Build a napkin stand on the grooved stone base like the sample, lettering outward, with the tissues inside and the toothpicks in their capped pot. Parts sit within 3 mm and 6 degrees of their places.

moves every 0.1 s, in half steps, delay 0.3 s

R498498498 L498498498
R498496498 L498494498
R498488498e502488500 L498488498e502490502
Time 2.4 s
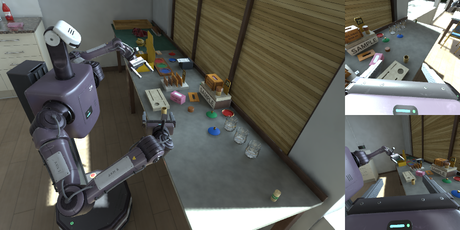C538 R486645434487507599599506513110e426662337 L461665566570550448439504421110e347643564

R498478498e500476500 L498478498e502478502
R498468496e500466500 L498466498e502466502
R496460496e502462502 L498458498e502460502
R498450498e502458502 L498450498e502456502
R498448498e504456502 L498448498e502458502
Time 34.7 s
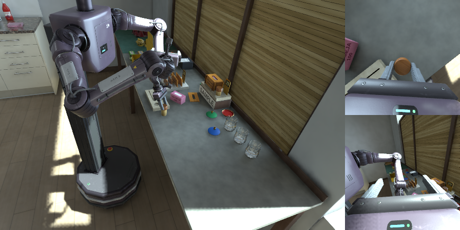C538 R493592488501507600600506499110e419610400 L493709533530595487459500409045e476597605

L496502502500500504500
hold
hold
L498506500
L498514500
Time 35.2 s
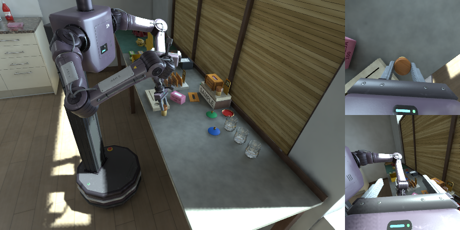C538 R493592488501507600600506499110e419610400 L493710533522597490459500409045e478597602

L498518502
L498522502
L496524504
L496520504
L496502504
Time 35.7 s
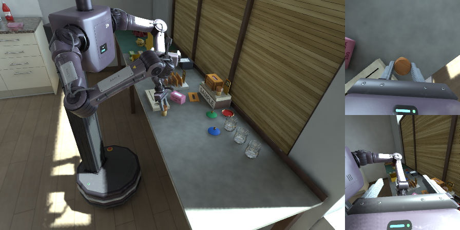C538 R492592488501507600600506499110e419609400 L493711533522597490459500409045e478598601

L496490504
L496474502
L496464500
L496466500
L496474500
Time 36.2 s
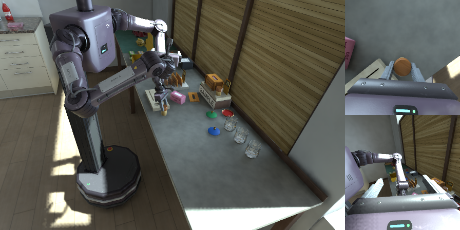C538 R493593488501507600600507499110e419610400 L493711534522597490459500409045e477598602

L498484500
hold
hold
hold
hold
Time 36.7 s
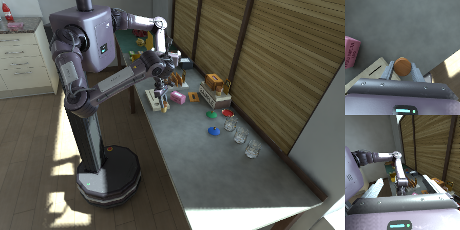C538 R493592488501507600600506499110e419610400 L493704533522597490459500409045e477595604

hold
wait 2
L490494515500496500500
L480488533500492500500
L470480552500488498500e479484545
L462474567500484498500e469480558
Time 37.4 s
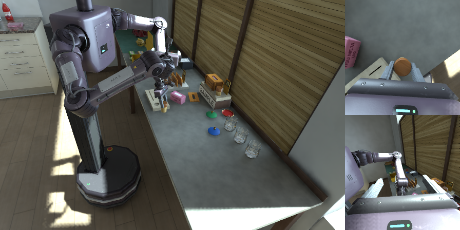C538 R493592488501507600600506499110e419610400 L493704533522597490459500409045e477595604

L458472569500484498500e461480563
L460476567500484498500
L470490552500488498500
L480506535500492500500
L490518515
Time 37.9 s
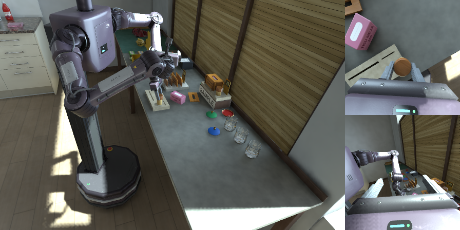C538 R492592488501507600600506499110e419610400 L484698549524597493472500404045e470590617

L496524504
L498516500
hold
L496500500
hold
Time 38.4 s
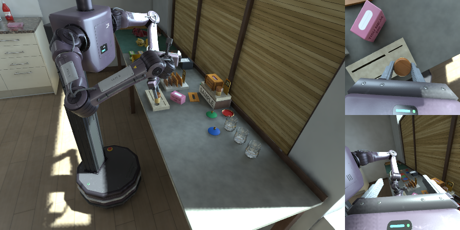C538 R493592488501507600600506499110e419609400 L480701556525597494477500403045e464591624

hold
hold
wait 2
L496504500
L496510500
L496512498
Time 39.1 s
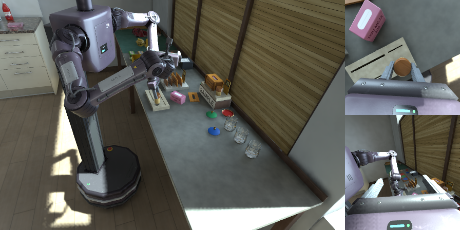C538 R493592488501507600600506499110e419609400 L480701556525597494477500403045e464591624

L496512498
L496510498e498514498
L498510500e494518499
L498512502
L498512502
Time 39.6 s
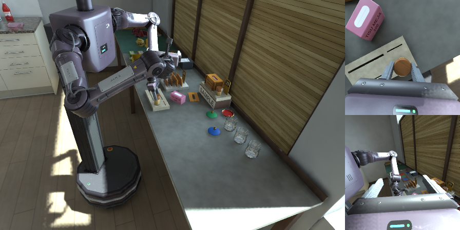C538 R493592488501507600600506499110e419609400 L479704556525597494477500403045e464592623

L496510500
L498510500
L498506500
hold
hold
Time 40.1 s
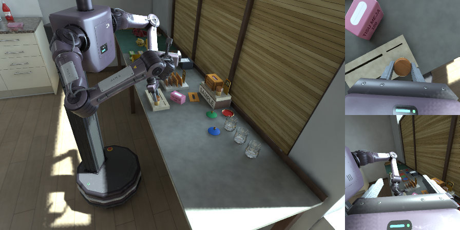C538 R493592488501507600600506499110e419609400 L479708556525597494477500403045e464595623

L498500500500500500513
hold
hold
hold
hold
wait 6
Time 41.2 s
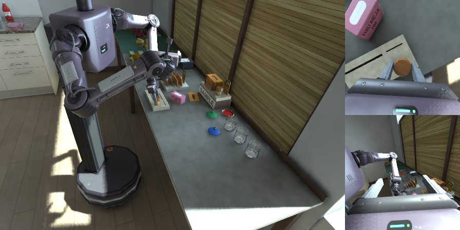C538 R493592488501507600600506499110e419609400 L479708556525597494477500403055e464596623

hold
L498486500
L498472500
L498460502
L498454502
L498448500
L498448500
